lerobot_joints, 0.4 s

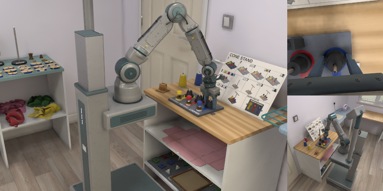R joints 14 36 -15 118 37 22 -58, 496 -193 789, 17 1 -99, 0 -100 -1, 53. Torso joints 467. Base. Camera -705 -1329 1524, 50 77 -39, 84 -54 1
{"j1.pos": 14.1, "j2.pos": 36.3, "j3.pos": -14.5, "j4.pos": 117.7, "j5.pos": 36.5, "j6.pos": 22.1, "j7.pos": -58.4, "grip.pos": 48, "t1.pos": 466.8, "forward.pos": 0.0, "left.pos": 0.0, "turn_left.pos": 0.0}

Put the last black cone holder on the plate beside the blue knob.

{"j1.pos": 14.1, "j2.pos": 36.3, "j3.pos": -14.5, "j4.pos": 117.7, "j5.pos": 36.5, "j6.pos": 22.0, "j7.pos": -58.4, "grip.pos": 61, "t1.pos": 466.8, "forward.pos": 0.0, "left.pos": 0.0, "turn_left.pos": 0.0}
